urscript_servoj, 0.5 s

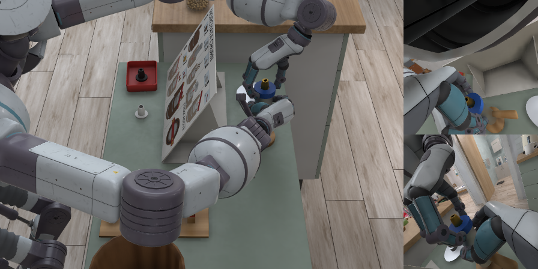R joints -44 143 62 101 128 1 38, 801 83 898, -16 86 -49, 98 19 2, 46, tips 26 22 154, 29 88 154, 6 88 153. L joints 133 21 -93 61 129 -112 -117, 797 85 958, 0 -1 -100, 96 29 -1, 55, tips 26 -18 154, 29 -95 155, 5 -91 155. Torso joints 291. Base. Camera 535 -1176 2013, 5 72 -70, 100 -7 0
servoj([-0.7635, 2.4900, 1.0762, 1.7602, 2.2259, 0.0160, 0.6575]) # right
rq_move(157) # right
set_thumb([0.026, 0.022, 0.154]) # right
set_index([0.029, 0.088, 0.154]) # right
set_middle([0.006, 0.088, 0.153]) # right
servoj([2.3191, 0.3738, -1.6249, 1.0643, 2.2563, -1.9532, -2.0355]) # left
rq_move(138) # left
set_thumb([0.026, -0.018, 0.154]) # left
set_index([0.029, -0.095, 0.155]) # left
set_middle([0.005, -0.091, 0.155]) # left
set_torso([0.291])
set_base([0.000, 0.000, 0.0000])

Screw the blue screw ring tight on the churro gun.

servoj([-0.8109, 2.3681, 1.2109, 1.7557, 2.2797, -0.1414, 0.5433]) # right
rq_move(112) # right
set_thumb([0.022, 0.014, 0.153]) # right
set_index([0.030, 0.104, 0.154]) # right
set_middle([0.006, 0.102, 0.154]) # right
servoj([2.4489, 0.3455, -1.6925, 1.0077, 2.3721, -2.0118, -2.0352]) # left
rq_move(104) # left
set_thumb([0.022, -0.012, 0.153]) # left
set_index([0.030, -0.107, 0.154]) # left
set_middle([0.006, -0.103, 0.154]) # left
set_base([0.000, 0.000, -0.0001])
